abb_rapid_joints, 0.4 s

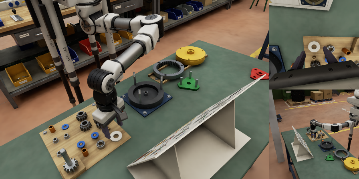R joints -20 95 95 95 86 85 92, 718 -245 50, 1 1 -100, 23 -97 -1, 60. Torso joints 650. Base. Camera 1132 -438 591, -62 46 -63, 64 76 -8
MoveAbsJ [-20.0,94.7,94.7,95.5,86.3,85.4,91.5], vmax, fine, tool0;
g_MoveTo 59.7;
Set_torso [649.8];
Set_base [0.0,0.0,0.0];

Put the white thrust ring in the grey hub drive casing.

MoveAbsJ [-20.0,92.3,97.1,94.9,88.7,82.8,91.9], vmax, fine, tool0;
Set_base [-0.1,0.1,0.0];
